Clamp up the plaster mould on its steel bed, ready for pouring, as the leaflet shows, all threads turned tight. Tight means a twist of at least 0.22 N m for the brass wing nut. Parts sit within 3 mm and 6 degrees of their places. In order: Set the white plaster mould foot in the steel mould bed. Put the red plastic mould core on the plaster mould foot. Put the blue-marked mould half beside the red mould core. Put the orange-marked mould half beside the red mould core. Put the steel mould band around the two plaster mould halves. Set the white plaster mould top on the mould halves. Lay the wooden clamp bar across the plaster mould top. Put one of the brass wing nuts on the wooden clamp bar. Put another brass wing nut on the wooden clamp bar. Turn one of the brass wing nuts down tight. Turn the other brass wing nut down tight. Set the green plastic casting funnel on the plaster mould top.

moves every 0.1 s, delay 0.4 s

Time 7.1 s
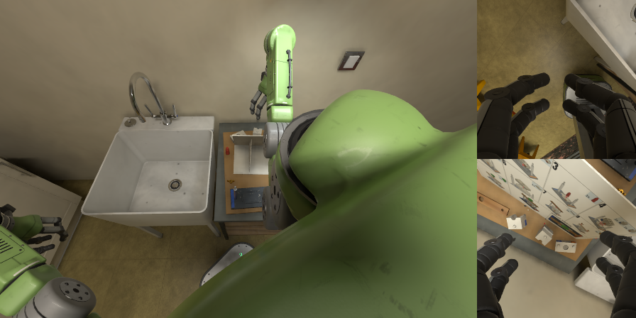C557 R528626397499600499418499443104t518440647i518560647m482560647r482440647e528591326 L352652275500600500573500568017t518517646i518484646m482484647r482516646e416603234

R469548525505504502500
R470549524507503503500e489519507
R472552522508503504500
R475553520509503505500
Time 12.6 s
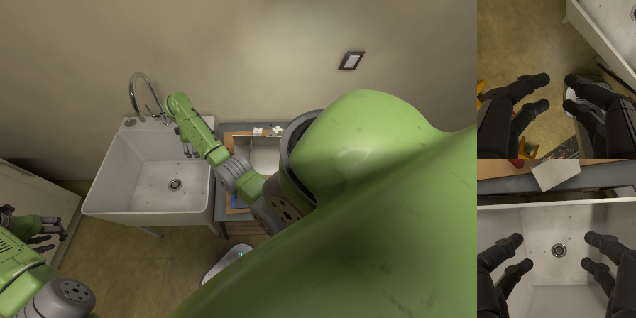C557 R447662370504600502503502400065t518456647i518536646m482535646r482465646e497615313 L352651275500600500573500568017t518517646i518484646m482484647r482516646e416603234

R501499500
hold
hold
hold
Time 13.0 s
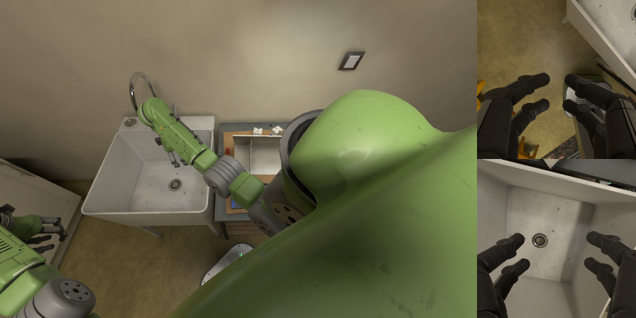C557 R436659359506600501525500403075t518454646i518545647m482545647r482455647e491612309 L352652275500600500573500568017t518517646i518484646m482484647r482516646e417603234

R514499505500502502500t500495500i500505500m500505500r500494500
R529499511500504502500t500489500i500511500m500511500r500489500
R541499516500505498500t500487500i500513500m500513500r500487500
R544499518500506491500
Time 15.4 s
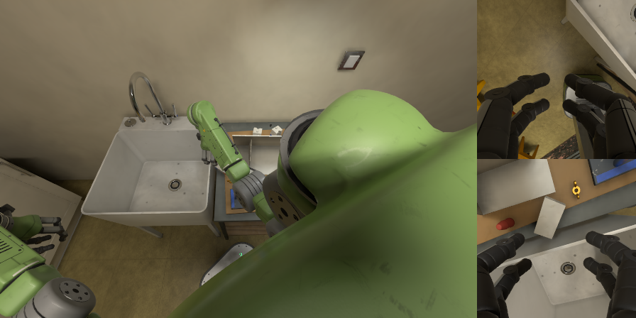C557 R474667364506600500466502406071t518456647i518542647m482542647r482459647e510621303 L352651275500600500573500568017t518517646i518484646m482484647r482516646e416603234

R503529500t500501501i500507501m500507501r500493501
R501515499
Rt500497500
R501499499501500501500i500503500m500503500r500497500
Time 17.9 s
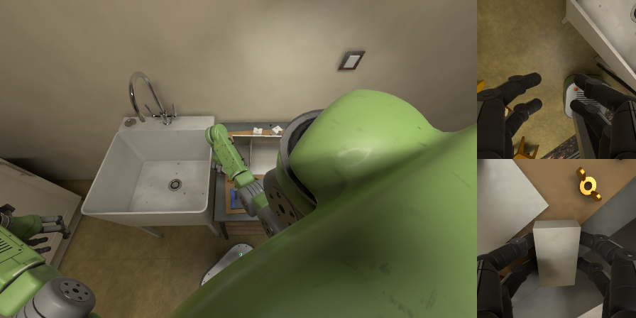C557 R481699367506600496437500422045t518470647i518531647m482531647r482470647e514634302 L352652275500600500573500568043t518531646i518471647m482471647r482529647e416603234

hold
hold
hold
hold
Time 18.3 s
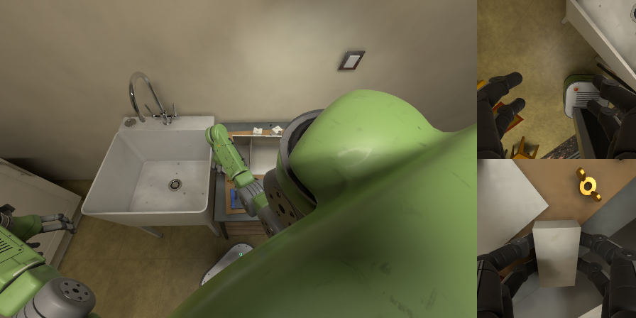C557 R481699367506600495437500422041t518472646i518529646m482529646r482472646e514634302 L352651275500600500573500568089t518553647i518448647m482448647r482552647e416603234

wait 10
R501492500
R501485500
R500479500
R500476499
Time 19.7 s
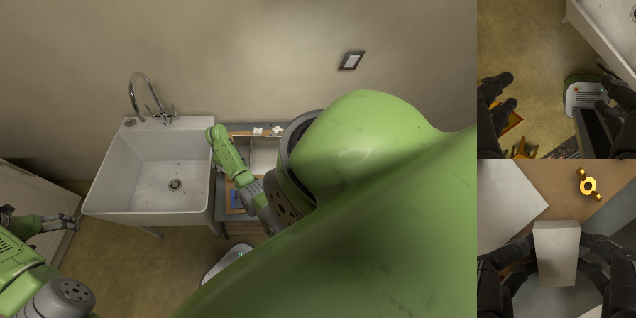C557 R481699367506600495437500422041t518472646i518529646m482529646r482472646e514634302 L352651275500600500573500568103t518560647i518440647m482440647r482560647e416603234

R500476499
R501479499
R501487499
hold
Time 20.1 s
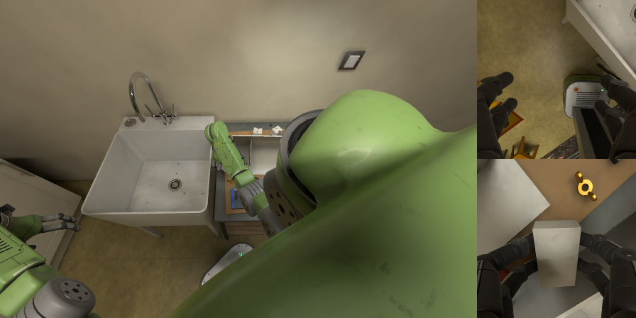C557 R481696367506600496437500422041t518472646i518529646m482529646r482472646e514634302 L352652275500600500573500568103t518560647i518440647m482440647r482560647e416603234

hold
hold
hold
hold
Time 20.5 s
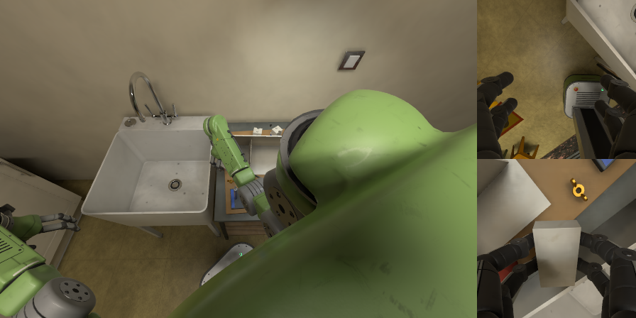C557 R481686367506600496437500422041t518472646i518529646m482529646r482472646e514632302 L352652275500600500573500568103t518560647i518440647m482440647r482560647e416603234

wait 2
R494491495499501501500 L491503493498499505500
R486481489498501501500 L480506486495498512500
R477470484497502502500 L468508479492497518500
R472463480496502503500 L458507473489496524500
R468458477496502503500 L449502467487495531500
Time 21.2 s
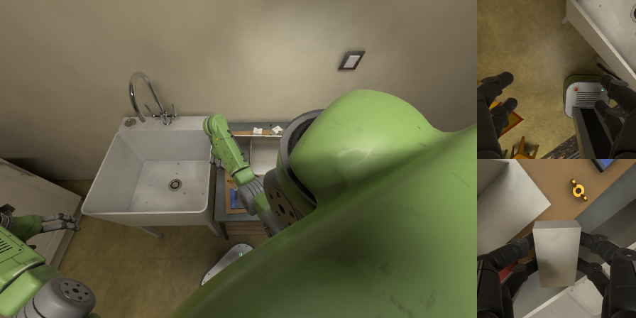C557 R480686367506600495437500422041t518472646i518529646m482529646r482472646e514632302 L351652274500600500573500568103t518560647i518440647m482440647r482560647e416603234

R465456476495503503500 L443495464485495537500
R464456476495503503500 L443482465485495541500
R465456476495503503500 L448472468486496544500
R465456475495503503500 L457461473486498545500
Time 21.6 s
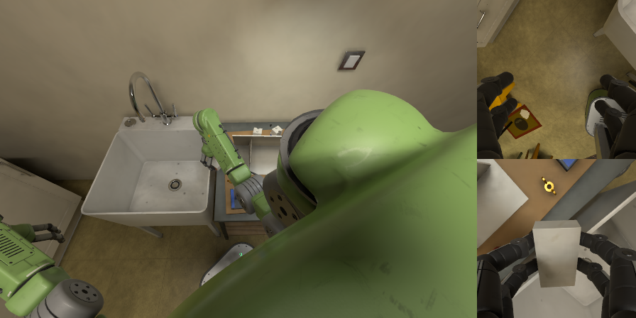C557 R470674360502600491435495424041t518472646i518529646m482529646r482472646e511628302 L336655265472595486566529570104t518560647i518440647m482440647r482560647e417608233

R465457475494503503500 L467453479487499545500
R464458474494502503500 L479446488488501546500
R463459475494502504500e483462501 L489443497489504546500
R462460474495503504500 L501442509490508545500
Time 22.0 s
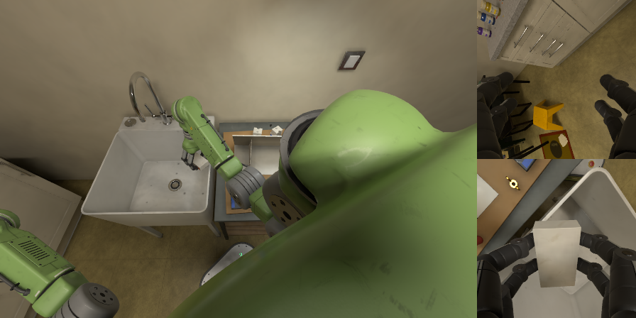C557 R455656350498599485432488428041t518472646i518529646m482529646r482472646e506617303 L311646251428561467531571563104t518560647i518440647m482440647r482560647e421617231

R462461474495503503500 L512443519490511544500
R462462473494503503500 L525449529489515543500
R461463474494503504500 L534455536488518542500
R460464473494503504500 L545464541488520539500
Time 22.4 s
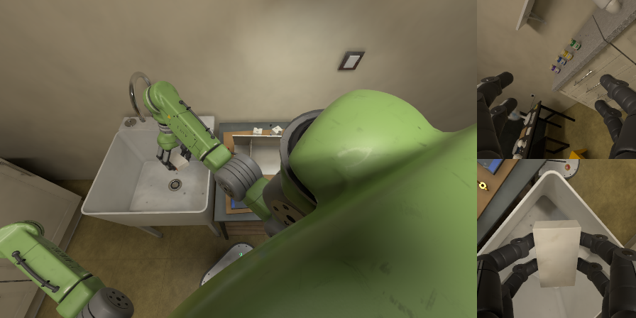C557 R439639339493597477430479431041t518472646i518529646m482529646r482472646e500601303 L302622247407502463482585550104t518560647i518440647m482440647r482560647e426626229

R459465472494503504500 L553471544487521537500
R459467472494504504500e473482502 L560483543487522535500e502507498
R459468472494504504500e472485502 L564491541487521533500e502506498
R457469472493504504500e469490503 L567501538486521531500e501506498
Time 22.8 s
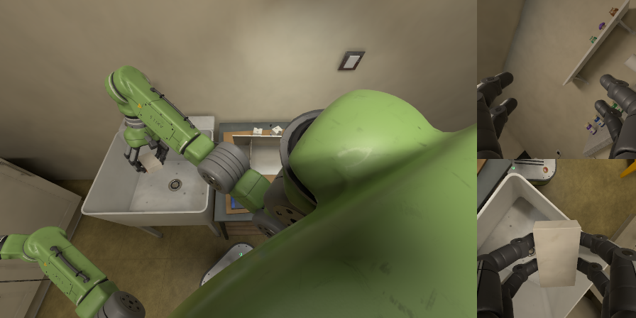C557 R423623328488595471428471436041t518472646i518529646m482529646r482472646e491590304 L313601260418445487446570547104t518560647i518440647m482440647r482560647e430633226

R458471472493503504500e468491502 L567509535486520529500e499503499
R460472474494503504500 L566517531487519527500
R463475476495503504500e472491500 L565521527487518526500e496500501
R470480481496503503500 L558524522488516522500
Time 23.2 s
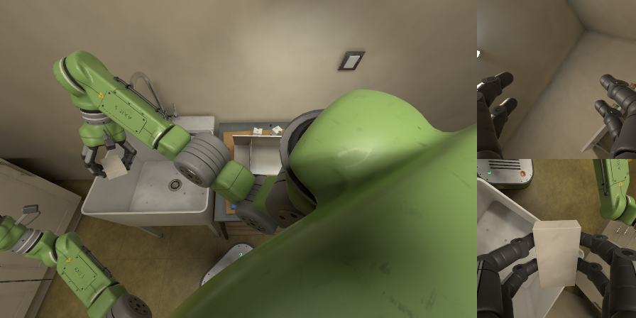C557 R405610316483591463427463443041t518472646i518529646m482529646r482472646e480581304 L338594278452414519432550554104t518560647i518440647m482440647r482560647e433637225

R479485486496502503500 L549523517490514519500
R490492493 L537519511492510515500
L527514507494507511500
L516508504496504506500
